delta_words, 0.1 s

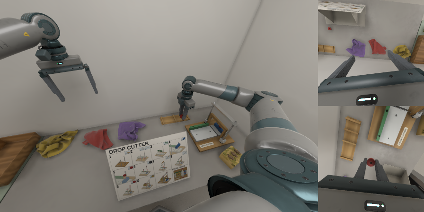R 168 545 535, -1 100 0, 39 0 -92, 30. L -378 285 423, 0 100 0, -89 0 -46, 128. Base. Camera 1570, 0 65 76, 100 0 0

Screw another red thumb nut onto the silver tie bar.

R right 61 up 25 away 24 ccw 13 close 14 L right 0 B500500500
